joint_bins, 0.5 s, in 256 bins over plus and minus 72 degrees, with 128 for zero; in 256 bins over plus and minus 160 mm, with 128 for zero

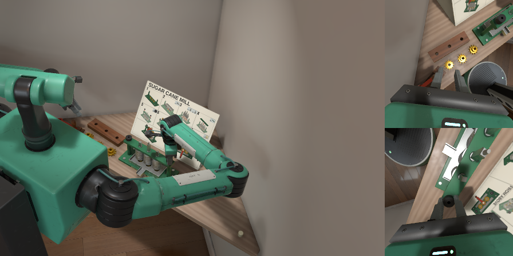R joints 73 32 -93 100 -106 81 -58, 556 -108 128, 0 0 -100, 79 62 0, 26. L joints 78 78 -99 116 -99 48 -7, 515 368 171, 29 -30 -91, -71 -71 0, 29. Torso joints 743. Base. Camera -395 -699 1443, 63 33 -71, 54 -84 8

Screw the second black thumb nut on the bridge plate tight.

120 128 138 128 123 135 232 0 128 128 128 128 128 128 128 67 128 128 128 128
